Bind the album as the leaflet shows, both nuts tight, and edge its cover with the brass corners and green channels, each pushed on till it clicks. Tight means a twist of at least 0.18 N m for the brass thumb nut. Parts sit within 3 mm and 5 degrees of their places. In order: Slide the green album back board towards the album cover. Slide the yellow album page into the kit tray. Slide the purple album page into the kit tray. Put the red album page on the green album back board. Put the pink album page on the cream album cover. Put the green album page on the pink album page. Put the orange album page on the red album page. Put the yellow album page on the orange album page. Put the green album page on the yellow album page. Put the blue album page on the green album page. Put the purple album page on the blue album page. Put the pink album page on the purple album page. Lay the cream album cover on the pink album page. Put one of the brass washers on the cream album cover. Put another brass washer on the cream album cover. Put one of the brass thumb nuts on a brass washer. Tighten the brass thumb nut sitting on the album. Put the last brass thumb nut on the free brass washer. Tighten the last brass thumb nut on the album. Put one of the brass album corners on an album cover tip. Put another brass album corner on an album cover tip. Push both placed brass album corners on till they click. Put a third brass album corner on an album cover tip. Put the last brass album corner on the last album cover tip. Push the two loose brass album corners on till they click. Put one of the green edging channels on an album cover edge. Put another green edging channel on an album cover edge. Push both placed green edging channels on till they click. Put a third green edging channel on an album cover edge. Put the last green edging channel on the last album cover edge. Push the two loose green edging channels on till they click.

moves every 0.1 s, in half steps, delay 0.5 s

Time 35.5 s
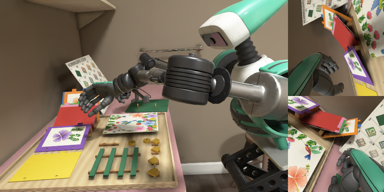C515 R476579524500600501400500509015t517525606i517569608m506543574r490540566l479539560e565559570 L448563456426554460549504413036t515478624i521428625m504428625r488427622l473425609e521523374

R497494497 L520510544472522514500
R475462486508500500500 L520510544472522514500
R452430472516498501500 L520510544473524512500e501486532
R435420459521498500500 L518508541473524512500
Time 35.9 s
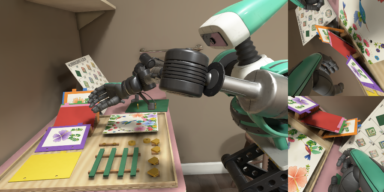C515 R476579524500600501400500509015t517525606i517569608m506543574r490540566l479539560e565559570 L452564466414537466533491406036t515478624i521428625m504428625r488427622l473425609e520520380

R426426454525498501500 L518506541474524515500
R418454447529496501500 L518510541474524515500
R409480444533496502500 L518508543473524512500
R405508443533498502500 L518506541473524512500
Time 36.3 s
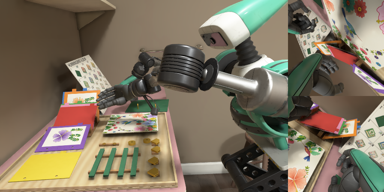C515 R473574523500600504400500509015t517525606i517569608m506543574r490540566l479539560e556560565 L456566476406521475519473406036t515478624i521428625m504428625r488427622l473425609e520519387

R409522444530498503500 L519506540475522513500e499504523
R425522453526496504500 L512504527482514509500e496512513
R442514465520496502500 L506502514491508503500
R468504482511498504500
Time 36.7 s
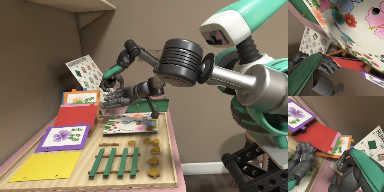C515 R459561515501598520400499507015t517525606i517569608m506543574r490540566l479539560e539556553 L460567485401509487508459409036t515478624i521428625m504428625r488427622l473425609e520517392

hold
hold
hold
hold
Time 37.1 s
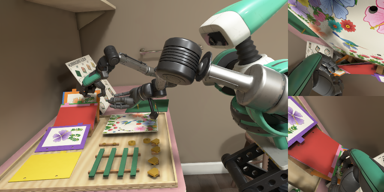C515 R438565503500591542400498504015t517525606i517569608m506543574r490540566l479539560e524551531 L463568493400499502499443418036t515478624i521427625m504428625r488427622l473425609e520517397

hold
R501500498 L501498498
R499500497
Re500492500 L501498498
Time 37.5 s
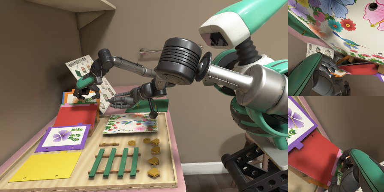C515 R436565502499589545400497504015t517525606i517569608m506543574r490540566l479539560e523551530 L463568494400498503499442418036t515478624i521427625m504428625r488427622l473425609e520517397

R501500498
hold
hold
R501516532496498499500
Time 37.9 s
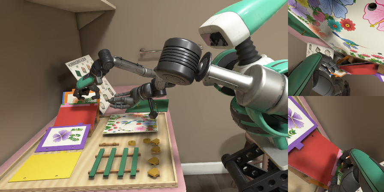C515 R436565502499589545400497504015t517525606i517569608m506543574r490540566l479539560e523551530 L463568493400499503499443418036t515478624i521427625m504428625r488427622l473425609e520517397

R502532561492494498500
R503542564492496498500
R501540542496498499500
R500530521
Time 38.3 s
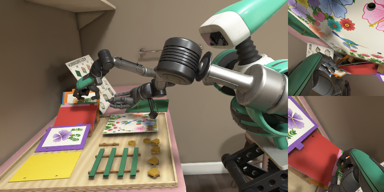C515 R436565501499589545400497504015t517525606i517569608m506543574r490540566l479539560e523550530 L463568493400499503499443418036t515478624i521427625m504428625r488427622l473425609e520517397

R500520508
R501510504
hold
hold
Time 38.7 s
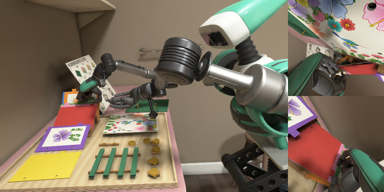C515 R436572512499591541400498501015t517525606i517569608m506543574r490540566l479539560e527554537 L463568494400499503499442418036t515478624i521427625m504428625r488427622l473425609e520517397

Ri499501501
hold
hold
Rt500505500i500495500
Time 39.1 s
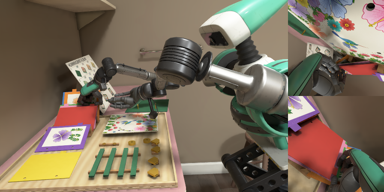C515 R436575513498591541400498501015t517525606i518568607m506543574r490540566l479539560e529556539 L463568493400499503499443418036t515478624i521427625m504428625r488427622l473425609e520517397

hold
hold
Ri500495500
hold
Rt500502500i500495500
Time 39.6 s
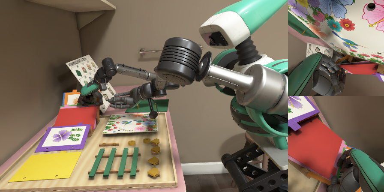C515 R436576514498591541400498501014t517526606i517568608m506543574r490540566l479539560e529556539 L463568493400499503499443418036t515478624i521427625m504428625r488427622l473425609e520517397

Rt500501500i500500501
Rt501502499i501497499m500500499r500500499l500500499
Rm500500498r500500498
Rt501504498i501495498l500500498
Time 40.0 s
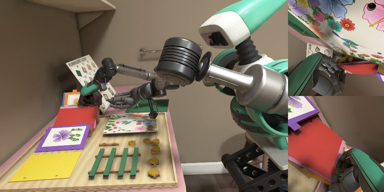C515 R436576514499591541400498501007t517530606i518562608m506543574r490540566l479539560e529556539 L463568493400499503499443418036t515478624i521427625m504428625r488427622l473425609e520517397

Rm500500498r500501498
Rt500505498i500494498
Ri501493497m500500498r500501498l501501499
R501492496506500500500 L494498500
R499478489517500499500t501507496i501492496l501501499 L482496503
R500464479529500501500t501508496i502491496m500500499r500500499l500500499 L472494504500498500500
R501458471535500501500 L470494503
R499458468538500499500t501509496i502490495r500500499l500500499 L472494504500498500500
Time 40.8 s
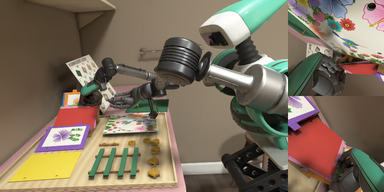C515 R436575514499591541400498501006t517531607i518561608m506543571r490541563l478539558e529556539 L463568493400499503499443418036t515478624i521427625m504428625r488427622l473425609e520517397

R500460466538500499500 L472494504
R501462465538500499500t500511495i501489494m500500499r500500499 L470494503500498500500
R499464462538500499500e482470450 L470494503
R499472468530500499500t501512494i502488494m500501498l500500499 L478494504
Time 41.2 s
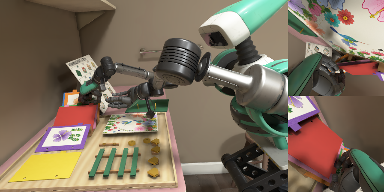C515 R436570511499584554400498501006t518531607i518561608m506543570r490541562l479540556e525552534 L459567494400498502500443418036t515478624i521427625m504428625r488427622l473425609e520518398

R500486485515500500500t502513493i503487493r500500499
hold
hold
Rt500515492i501486492r500501499
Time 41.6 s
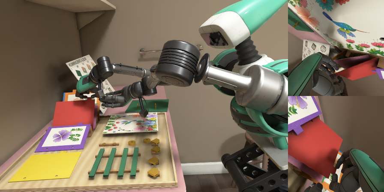C515 R436563506500568573400499501006t517531607i518561608m506543569r490541561l479540555e522548526 L453566495400499500500442418036t515478624i521427625m504428625r488427622l473425609e520519399

hold
Rt501516491i502485491m500500499l501501499 L496500499t500499500i500501500m500502500r500503500l500503500
L477504499494498500500t500496500i500503500m500505500r500506500l500505500
Rt502517490i503484490m500500499r500500499 L457510497489496501500l500505500e495520515
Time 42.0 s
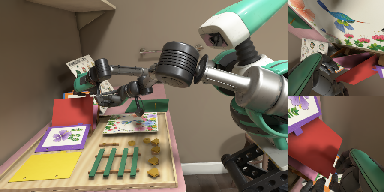C515 R436558502500558582400499501006t518531607i520561608m506544567r490541560l478540555e520545521 L450566495400499500501442418036t515478624i521427625m504428625r488427622l473425609e520519400

L448508498492498500500i500503500m500505500r500506500l500505500e493528510
Rt502518489i503483489m500500499l500500499 L454502498t500497500i500503500m500505500r500506500l500505500e492528506
L473500498i500503500m500505500r500506500l500505500e496516501
Rt501519489i500482488m500500499r499500499 Lt500497500i501503500m500505500r500506500l500505500e498506499
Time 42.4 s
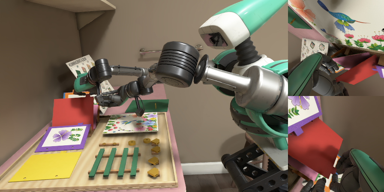C515 R436559502500558582400499500006t517531607i518561609m506544567r490542559l479541554e520545521 L449566495400499500501442419035t515478624i521428625m504429625r488429622l473426609e520520401

Rt502520488i502481488 Lt500497500i501503500m500505500r500506500l500505500
Lt500497500i500503500m500505500r500501499l500505500
Rt503521487i504480487m500500499r500501499l500500499 Lt500497501i500503501m500505500r500500499l500505500
L500498500t500496501i500503501m499500500l500505500
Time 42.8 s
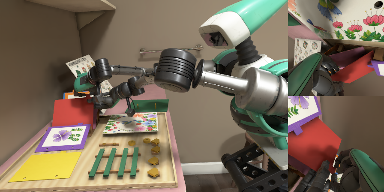C515 R436559502500558582400499501006t518531607i521561609m506544566r490542559l479541553e520545521 L439567495400499499502438422025t515474624i520432625m504435625r488437622l473433609e518525403

Rt503522486i505479486r500501499 Lt499496500i500504500m500499499l500505500
Lt499494500i500506500l501500500
Rt503523485i505478485m500501499r500500499l500501499 Lt500494500i500506500l500499500
Lt500495500i500506500
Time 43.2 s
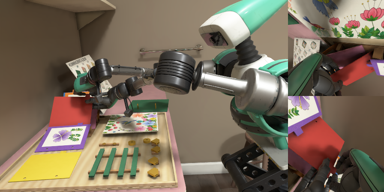C515 R436558502500558582400499500006t518531607i518561609m506544565r490542558l478541553e520545521 L439567495400499499502438422018t516471624i521436625m504440626r487440622l472439609e518525403

Rt502522486i505479485 Lt500494499i500500499
Rt501518489i504482488m500500498r500501498 Lt500494499
Rt501514492i503486492l500501499 Lt500495498i499506498m500501500r500501500l500502499
Rt501512493i503488493 Lt502484493i499514496m500504498r500502499
